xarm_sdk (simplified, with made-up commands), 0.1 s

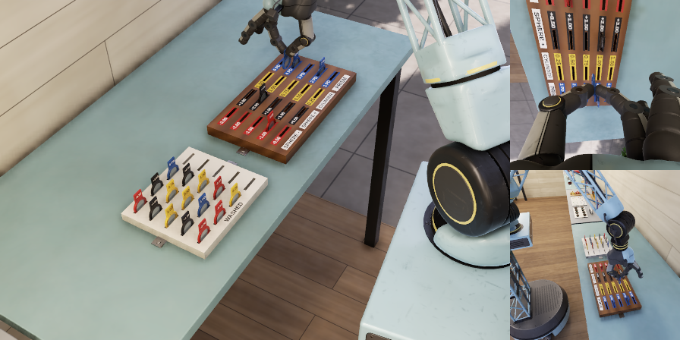R 574 -493 136, 11 -2 -99, 98 -14 11, 0, tips 0 -13 175, 30 101 174, 0 9 178, -30 95 176. Camera 69 738 996, 32 -65 -69, -91 -41 -4
arm.set_servo_cartesian([574.4, -492.9, 136.1, 173.9, 0.0, 82.1])
arm.set_gripper_position(0)
arm.move_thumb(0.0, -12.6, 175.3)
arm.move_index(30.3, 100.7, 174.0)
arm.move_middle(0.0, 8.8, 177.6)
arm.move_ring(-30.3, 95.1, 176.0)

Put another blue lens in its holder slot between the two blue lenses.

arm.set_servo_cartesian([560.5, -537.4, 122.5, 173.8, 0.3, 82.0])
arm.set_gripper_position(1)
arm.move_thumb(0.0, -4.2, 171.9)
arm.move_index(30.3, 99.6, 174.5)
arm.move_middle(0.0, -4.3, 171.5)
arm.move_ring(-30.3, 94.2, 176.4)
